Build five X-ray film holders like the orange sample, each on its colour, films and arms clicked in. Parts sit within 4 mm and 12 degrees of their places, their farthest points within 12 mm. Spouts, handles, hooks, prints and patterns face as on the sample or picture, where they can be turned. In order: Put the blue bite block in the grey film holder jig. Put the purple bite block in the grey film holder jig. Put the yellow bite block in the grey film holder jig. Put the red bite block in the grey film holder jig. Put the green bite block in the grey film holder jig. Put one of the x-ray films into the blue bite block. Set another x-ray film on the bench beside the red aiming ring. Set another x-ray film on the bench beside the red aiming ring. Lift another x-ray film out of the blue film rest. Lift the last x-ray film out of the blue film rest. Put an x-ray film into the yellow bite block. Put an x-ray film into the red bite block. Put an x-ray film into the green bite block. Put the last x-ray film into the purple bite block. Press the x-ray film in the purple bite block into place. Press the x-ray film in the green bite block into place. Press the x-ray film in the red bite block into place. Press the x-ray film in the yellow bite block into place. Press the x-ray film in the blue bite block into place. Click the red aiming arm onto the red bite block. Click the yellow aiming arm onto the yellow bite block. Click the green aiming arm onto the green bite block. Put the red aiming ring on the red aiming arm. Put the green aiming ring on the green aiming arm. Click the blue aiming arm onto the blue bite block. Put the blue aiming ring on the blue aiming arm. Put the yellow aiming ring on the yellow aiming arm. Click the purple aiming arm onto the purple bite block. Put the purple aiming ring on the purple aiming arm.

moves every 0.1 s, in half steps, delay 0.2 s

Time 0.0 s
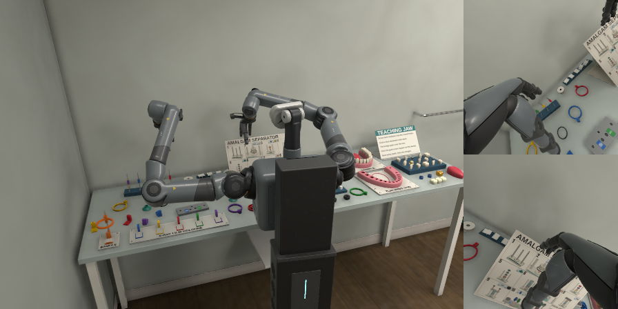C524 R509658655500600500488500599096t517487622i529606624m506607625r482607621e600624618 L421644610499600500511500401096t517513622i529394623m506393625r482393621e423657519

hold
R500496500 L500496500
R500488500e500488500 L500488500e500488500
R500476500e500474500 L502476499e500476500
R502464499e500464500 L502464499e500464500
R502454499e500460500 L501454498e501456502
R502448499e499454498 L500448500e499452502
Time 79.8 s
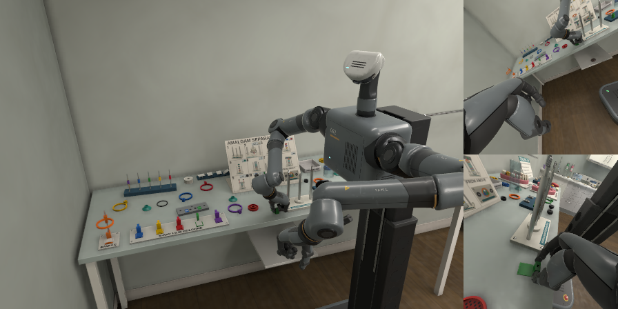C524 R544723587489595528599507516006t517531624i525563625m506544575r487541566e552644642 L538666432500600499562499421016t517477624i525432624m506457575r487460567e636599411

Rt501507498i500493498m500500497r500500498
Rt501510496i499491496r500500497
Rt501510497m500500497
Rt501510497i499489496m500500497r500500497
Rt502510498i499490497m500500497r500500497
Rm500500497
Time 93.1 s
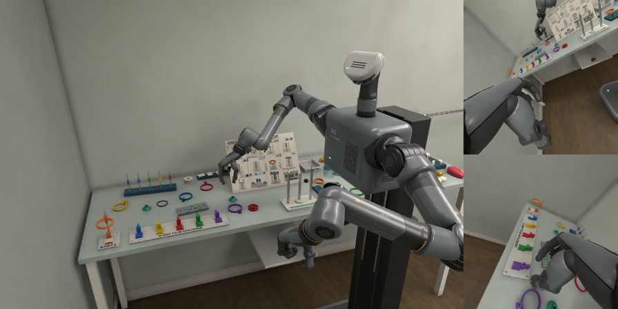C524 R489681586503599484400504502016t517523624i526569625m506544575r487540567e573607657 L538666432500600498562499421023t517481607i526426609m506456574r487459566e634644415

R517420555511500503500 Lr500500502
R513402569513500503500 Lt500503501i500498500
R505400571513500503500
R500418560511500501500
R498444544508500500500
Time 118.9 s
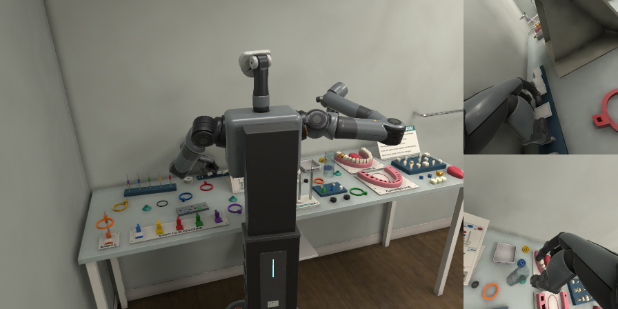C524 R620647667499600501521499598016t517523624i526569625m506544575r487540567e650622561 L455728693502600500411502454015t517476607i526432609m506456575r487460567e434669598

Lt500501500i500501499
Lt500498499i500502498m500500497r500500497
hold
Lt501496499i500504499m500500497r500500497
Lm500500497r500500497
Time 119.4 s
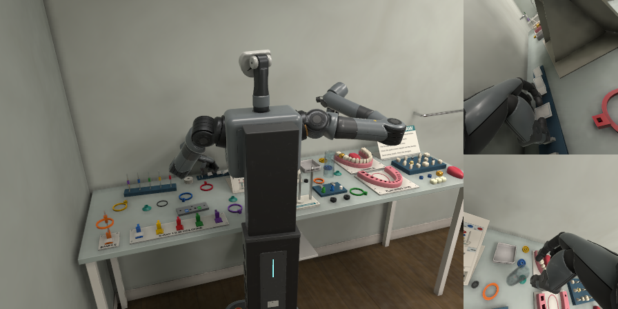C524 R620647667499600501521499598016t517523624i526569625m506544575r487540567e650622561 L455727693502600500411502454013t517475607i526436609m506456574r487460566e434669598

Lm500500497r500500497
Lm500500497r500500497
L500500500
L500494500m500500497r500499497
L500488500
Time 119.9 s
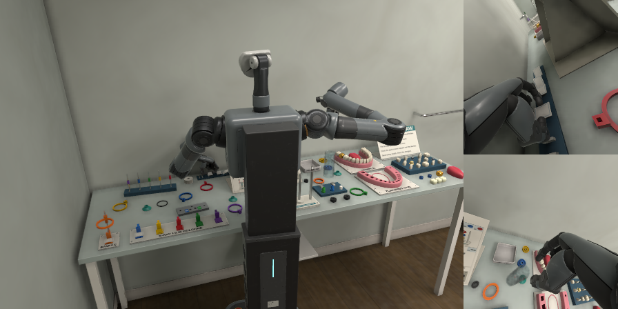C524 R620647667499600501521499598016t517523624i526569625m506544575r487540567e650622561 L455727693502600500411502454011t517474607i526435609m506456569r487460561e434669598

L500482500
L501476496
L503470487
L506470469
L514472446
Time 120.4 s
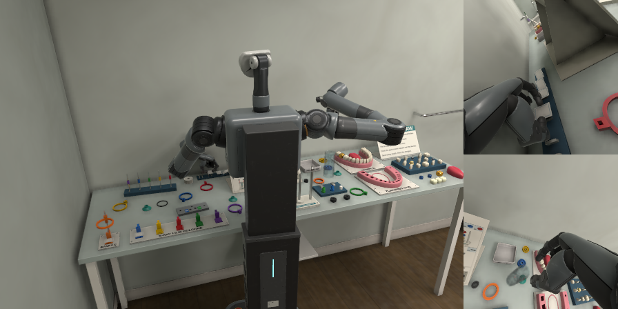C524 R620647667499600501521500598016t517523624i526569625m506544575r487540567e650622561 L455724693502600500411502454011t518473608i526435609m506456566r487459558e433669597

L523480423500498500500
L527490401
L532496388498500499500
L534498383
L535502387e502510394
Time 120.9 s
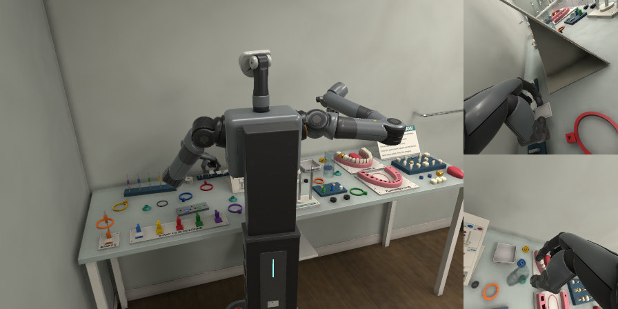C524 R620647667499600501521500598016t517523624i526569625m506544575r487540567e650622561 L460718676502600501411502454011t518473608i526435609m506456566r487459558e428673580

L531508394e509506402
L526510412498500499500
L517512441
L511512466
L505510480
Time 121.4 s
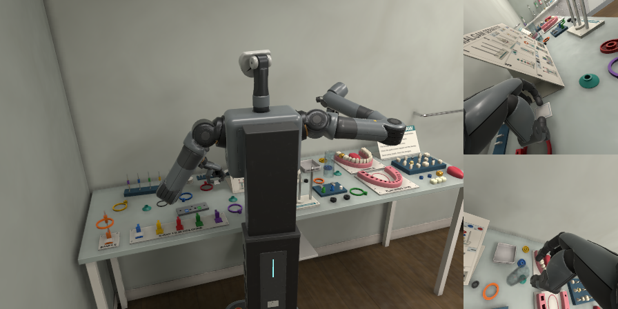C524 R620647666499600501521500598016t517523624i526569625m506544575r487540567e650622561 L468718647503600500411502454011t518473608i526435609m506456566r487459558e428675552

L503506489498500501500
L502504493
L503502495
hold
hold
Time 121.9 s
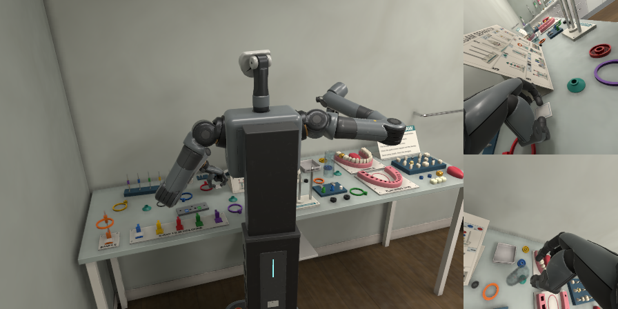C524 R620647667499600501521500598016t517523624i526569625m506544575r487540567e650622561 L470721641503600498411502454011t518473608i526435609m506456566r487459558e428675547

hold
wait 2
L500510500
L500522500498502499500
L501532502
L501534502496500499500
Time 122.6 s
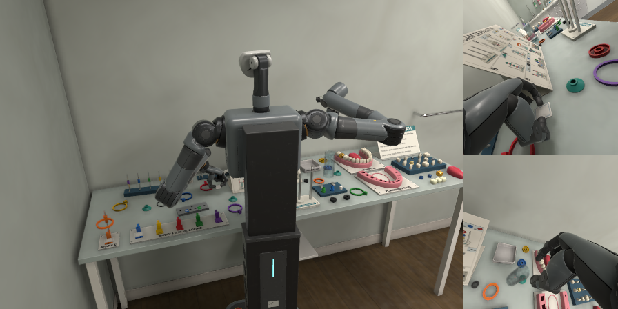C524 R620647667499600501521499598016t517523624i526569625m506544575r487540567e650622561 L471722640503600498411502454011t518473608i526435609m506456566r487459558e428675547

L502532499496500499500
L502526499
L500518500
L500512500
hold
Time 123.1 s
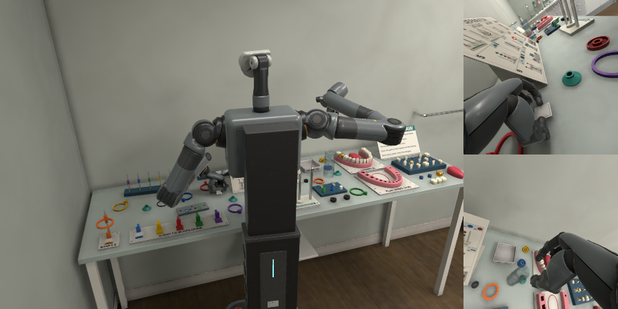C524 R620647667499600501521500598016t517523624i526569625m506544575r487540567e650622561 L471730641504600495411501455011t518473608i526435609m506456566r487459558e429676548

hold
hold
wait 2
Lt500499499i500502499
Lt500500499i500501500
Lt500501500i500499500
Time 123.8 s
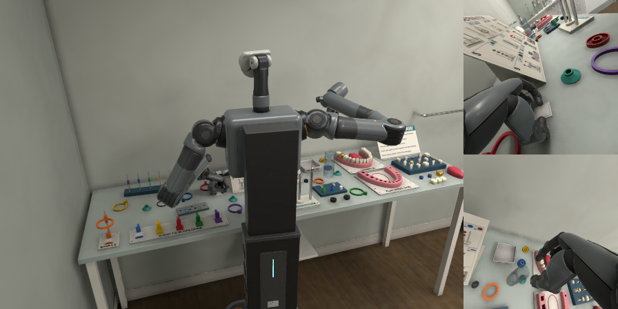C524 R620647667499600501521499598016t517523624i526569625m506544575r487540567e650622561 L471731641503600495411501455011t518473608i526435609m506456566r487459558e430676549

Lt500502500i500498500
Lt500503501i500497500
Lt500504501i500496500
Lt500506501i501494500m500500503r500501503
Lm500500506r500501505
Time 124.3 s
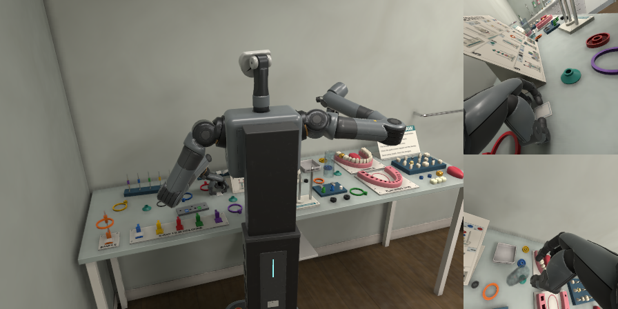C524 R620647667499600501521499598016t517523624i526569625m506544575r487540567e650622561 L471731641504600495411501455014t518475607i526433609m506456566r487459558e430676549

Lt500504500i501496499m500500506r500501506
Lm500500505r500500505
Lm500500503
Lm500500502r500500502
L500498500
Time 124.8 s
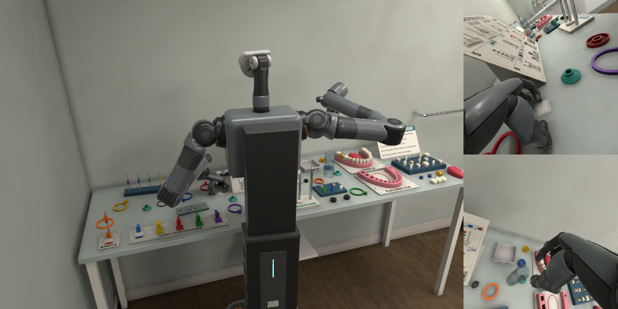C524 R620647667499600501521499598016t517523624i526569625m506544575r487540567e650622561 L471731641503600495411501455023t517481607i526427608m506456573r487460565e430676549

L500492500i500501500m500500501
L498484501t500499500i500501501
L498476499t500498500
L499474498i500501501
L502476499t500498500i500501500
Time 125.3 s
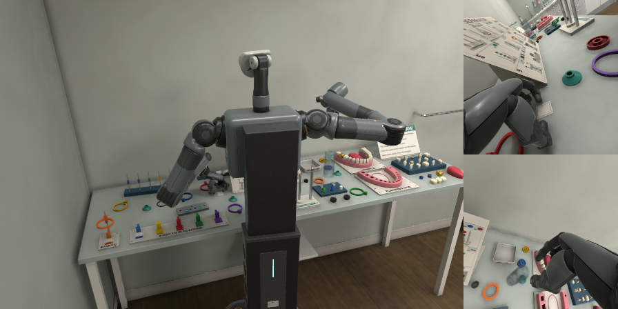C524 R620647667499600501521500598016t517523624i526569625m506544575r487540567e650622561 L471729641504600495411501455022t517481608i526428609m506456575r487460566e429676548

L500484500
L500490500
L500494500
hold
hold
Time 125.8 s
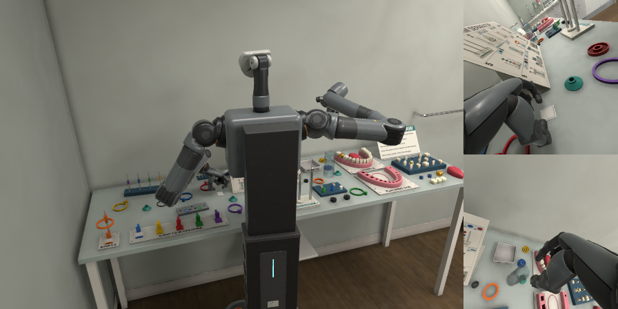C524 R620647667499600501521499598016t517523624i526569625m506544575r487540567e650622561 L471724640504600495411501455020t518479608i526428609m506456575r487460566e428675548

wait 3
L498498532e506508529
L497494565502502499500e507512562
L497492594e505510588
L497492611502502501500e508506604
L496490621504502501500
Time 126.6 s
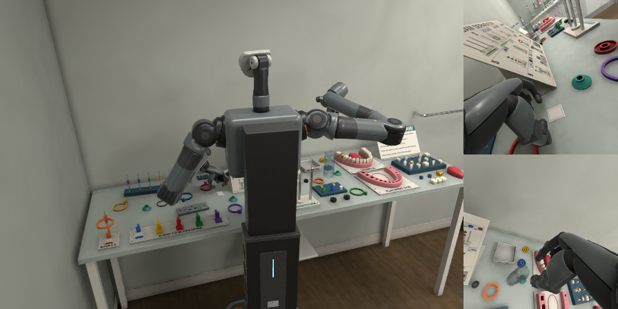C524 R620647666499600501521499598016t517523624i526569625m506544575r487540567e650622561 L470723647504600496411501455020t518479608i526428609m506456575r487460566e429676555

L497488625504500501500
L498488623504500501500
L496490613507502502500
L497492586
L499496556
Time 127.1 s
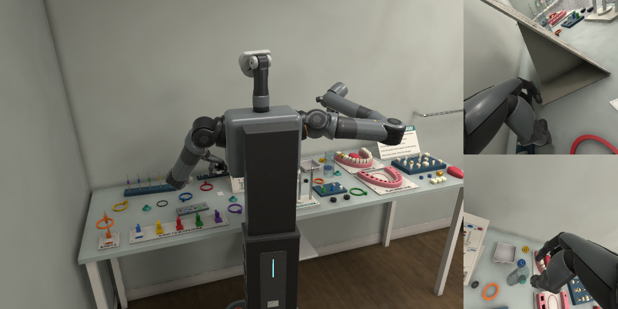C524 R620647667499600501521499598016t517523624i526569625m506544575r487540567e650622561 L469721680503600498410502456020t518479608i526428609m506456575r487460566e433674586

L499498534
L498498521
L500498515
L500500508
L499500504
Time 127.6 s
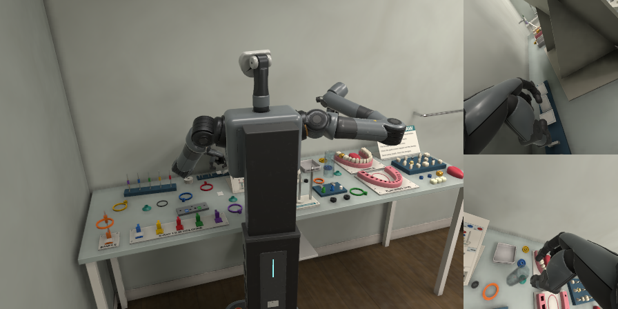C524 R620647667499600501521499598016t517523624i526569625m506544575r487540567e650622561 L468720695502600500410502457020t518479608i526428609m506456575r487460566e437669600

hold
hold
hold
hold
L498510501
L498522499500498500500
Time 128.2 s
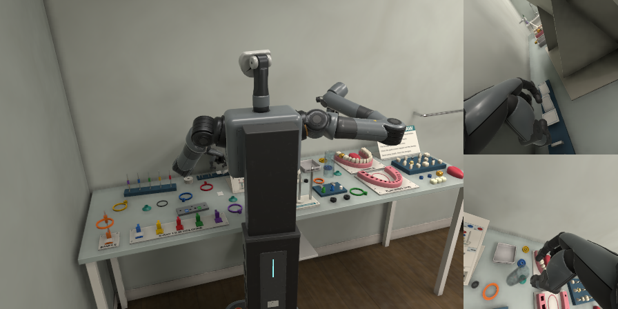C524 R620647667499600501521499598016t517523624i526569625m506544575r487540567e650622561 L468720697502600501410502457020t518479608i526428609m506456575r487460566e437669601

L498530499
L498530501
L498524501
L500516500
L502508499
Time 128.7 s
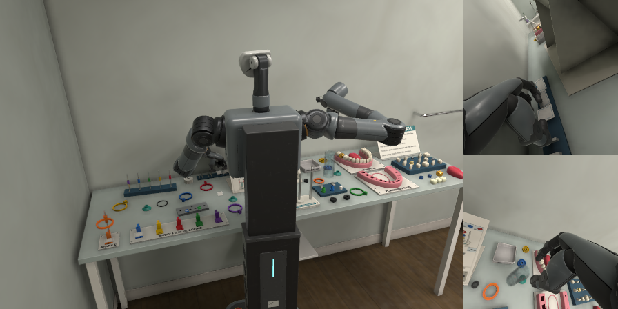C524 R620647667499600501521499598016t517523624i526569625m506544575r487540567e650622561 L468725696502600500410502456020t518479608i526428609m506456575r487460566e438669601

hold
hold
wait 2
Lt500496500i500505500
hold
Li500505500
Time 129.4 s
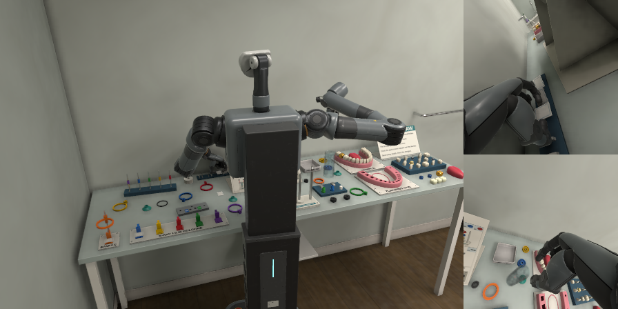C524 R620647667499600501521499598016t517523624i526569625m506544575r487540567e650622561 L468727697502600501410502456020t518479608i526428609m506456575r487460566e439669601

Lt500498500i500505500
Lt500498500i500505500
Lt500498500i500503500
Lt500500499i500502499m500500499
Lt500498499i500503498m500500497r500500497
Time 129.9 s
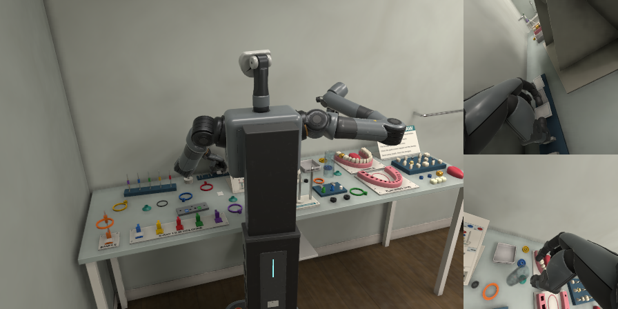C524 R620647667499600501521499598016t517523624i526569625m506544575r487540567e650622561 L468727697502600501410502456012t518475608i526435609m506456575r487460566e439669601

hold
Lt501496499i500505498m500500497r500500497
Lm500500497r500500497
Lm500500497r500500497
Lm500500497r500500497
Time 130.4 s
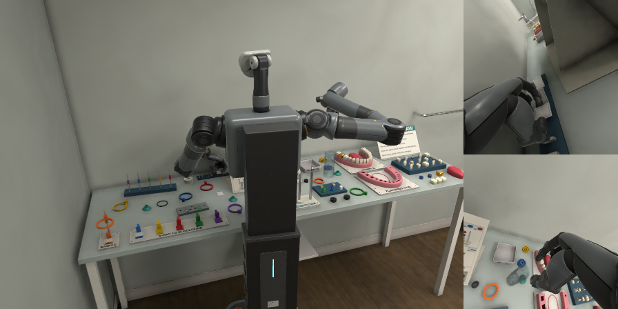C524 R620647667499600501521499598016t517523624i526569625m506544575r487540567e650622561 L468727697502600501410502456012t517474608i526436609m506456572r487460564e439669601

L500498500
L500492500m500500497r500499498
L500486500
L500478500
L498472492t500497498m500499498r500499499
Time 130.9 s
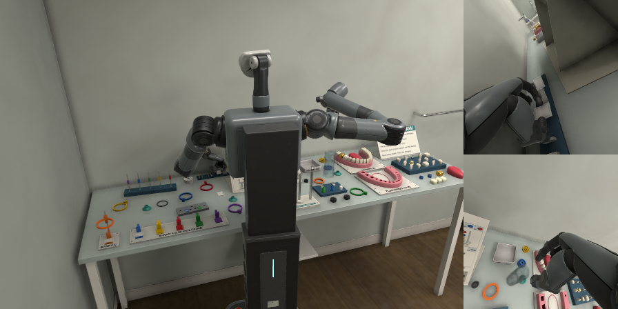C524 R620647667499600501521500598016t517523624i526569625m506544575r487540567e650622561 L468727697502600501410502456011t517474608i525436609m506456568r487460560e439669601

L494468479
L487470454500498500500
L480476427
L475484401
L472494383
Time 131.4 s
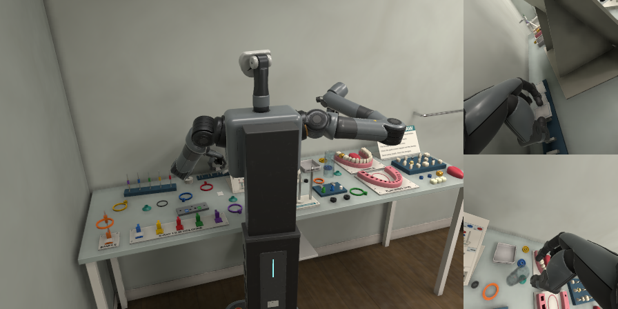C524 R620647667499600501521500598016t517523624i526569625m506544575r487540567e650622561 L467719692502600501411502455011t517474608i525436609m506455565r487458558e434671596

L470498374498498501500e473512379
L469500372
L471504377
L473508385498500499500
L477512407
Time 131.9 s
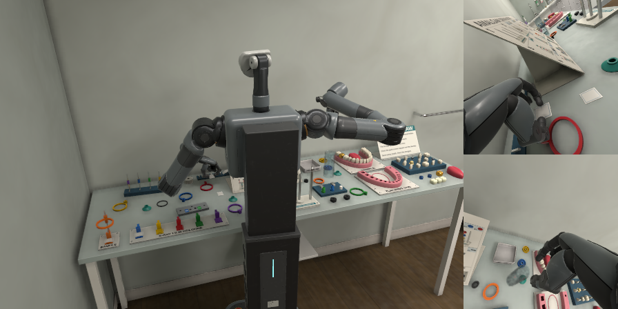C524 R620647667499600501521500598016t517523624i526569625m506544575r487540567e650622561 L460717661502600501411502454011t517474608i525436609m506455565r487458558e426674565

L484514440
L491512467498500501500
L495510481
L496506486
L497502490
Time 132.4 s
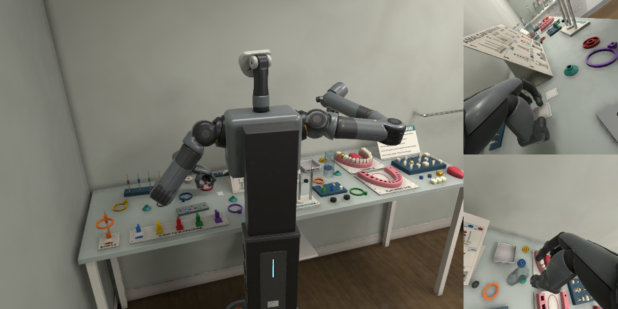C524 R620647666499600501521499598016t517523624i526569625m506544575r487540567e650622561 L455719639502600500411502454011t517473608i525436609m506455565r487458558e424670543

L498502494
hold
hold
hold
hold
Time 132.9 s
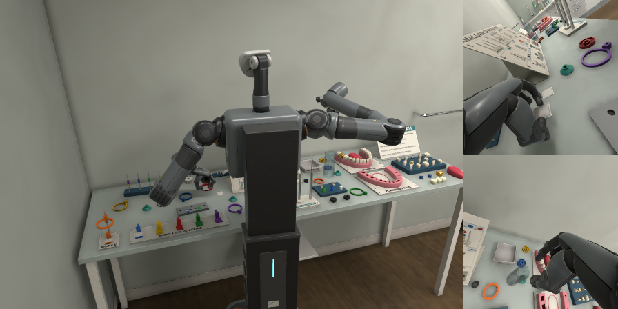C524 R620647666499600501521499598016t517523624i526569625m506544575r487540567e650622561 L454720637502600500411502454011t517473608i525436609m506455565r487458558e424670541

hold
L500508500
L502518499498500499500
L502524501496500499500
L501526502
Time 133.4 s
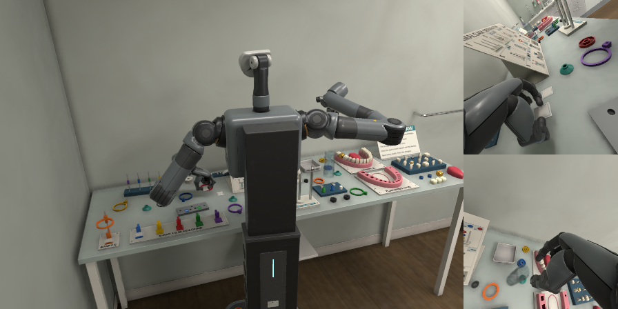C524 R620647666499600501521499598016t517523624i526569625m506544575r487540567e650622561 L454722637502600499411501454011t517473608i525436609m506455565r487458558e424670541

L501528502498502499500
L501526502496502499500
L500522500e508508508
L500518500
L500512500
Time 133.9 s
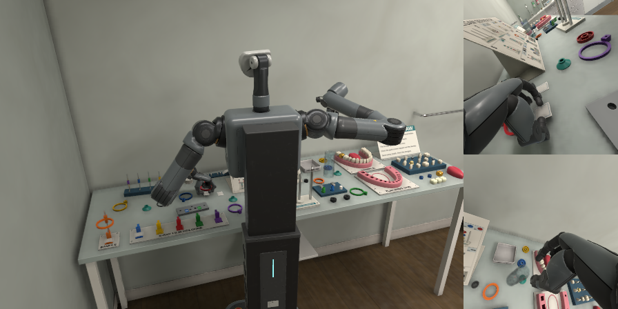C524 R620647667499600501521499598016t517523624i526569625m506544575r487540567e650622561 L454729637503600495411500455011t517473608i525436609m506455565r487458558e425671544

L500508500
hold
hold
hold
L500502500
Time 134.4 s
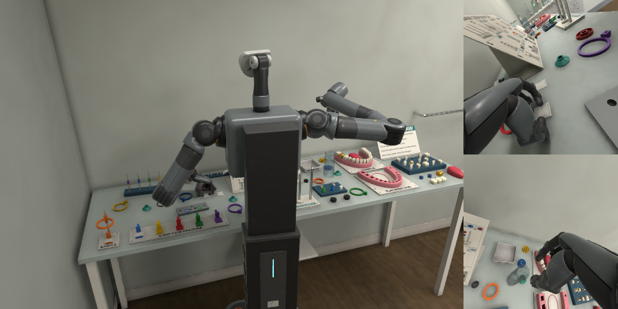C524 R620647666499600501521499598016t517523624i526569625m506544575r487540567e650622561 L454731637503600495411500455011t517473608i525436609m506455565r487458558e426672544

hold
hold
Lt501499499i500502499
Lt500500501i500501500
Lt500501500i500499500
Lt500502500i500498500
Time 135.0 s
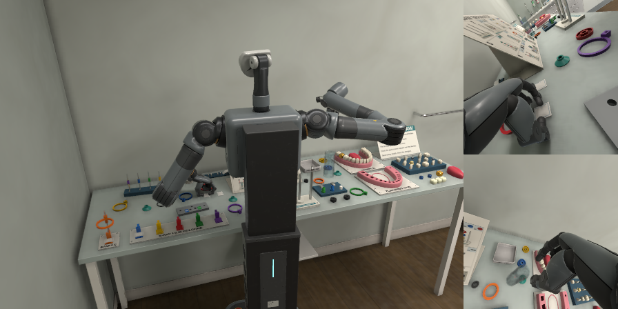C524 R620647667499600501521499598016t517523624i526569625m506544575r487540567e650622561 L454731637502600495411500455011t517473607i526436609m506455565r487458558e426672544

Lt500503501i500497500
Lt500504501i500496500
Lt500507501i501493500m500501504r500501503
Lt500507501i501494500m500500506r500501505
Lt500506500i500495499m500500506r500501506
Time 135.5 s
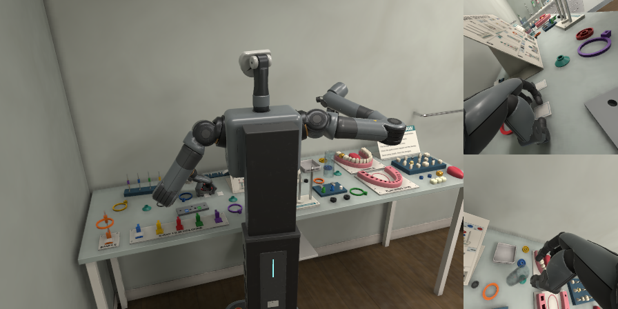C524 R620647667499600501521499598016t517523624i526569625m506544575r487540567e650622561 L454731637503600495411500455015t517476607i526432609m506455565r487458558e426672544

Lt500504500m500500506r500501505
Li500499500
Lm500501503r500500502
L500498500i500501501
L500492500t500500501m500500501r500500501
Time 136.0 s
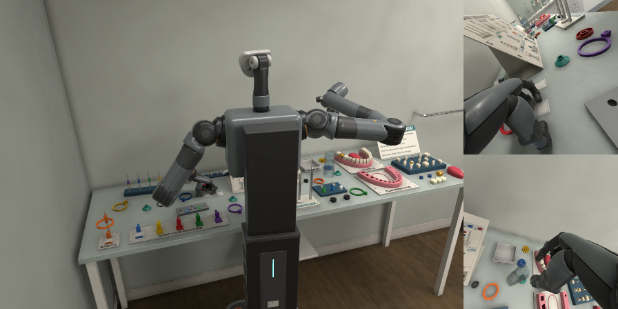C524 R620647667499600501521499598016t517523624i526569625m506544575r487540567e650622561 L454731637502600495411500455024t517482607i526426609m506456574r487460565e426672544

L500484500t501497500i500504499
L499476498t501487497i499512495m500500498r500500498
L499474498t500498500i500501500m500500501r500500501
L500476500t500497500i500502500m500500499r500499500
L500484500t500504502i501494503m500500501r500500501
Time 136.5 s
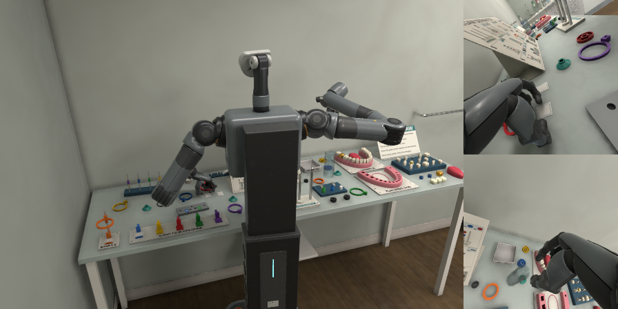C524 R620647667499600501521500598016t517523624i526569625m506544575r487540567e650622561 L454727637503600496411500455014t518476606i526434607m506456574r487460565e425671544

L500490500i500497501
L500494500t500502500
hold
hold
hold
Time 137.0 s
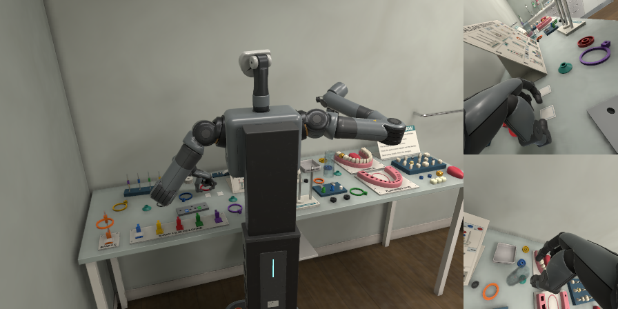C524 R620647667499600501521499598016t517523624i526569625m506544575r487540567e650622561 L454724637503600495411500455019t518478608i526429609m506456575r487460566e424671543

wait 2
L509494526
L522484556502502499500
L531476583504502501500
L535476598504502501500
L539476605504502501500e517516601
L539480603504500501500
